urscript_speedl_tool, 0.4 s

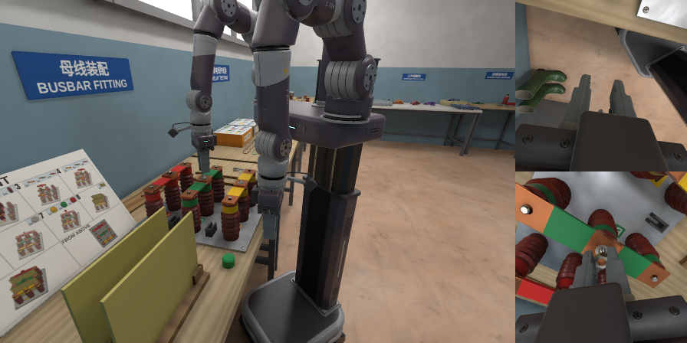R -180 312 766, 0 100 -1, 48 -1 -87, 16. L 37 368 498, 0 100 0, 22 0 98, 27. Base. Camera 1351, 0 39 92, 100 -1 0

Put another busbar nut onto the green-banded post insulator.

speedl(in_tool([-0.004, 0.004, 0.028, 0.02, 0.02, 0.00]), a=5) # right
rq_move(230) # right
speedl(in_tool([0.001, 0.000, 0.000, 0.00, 0.00, 0.00]), a=5) # left
rq_move(182) # left
set_base([0.000, 0.000, 0.000])
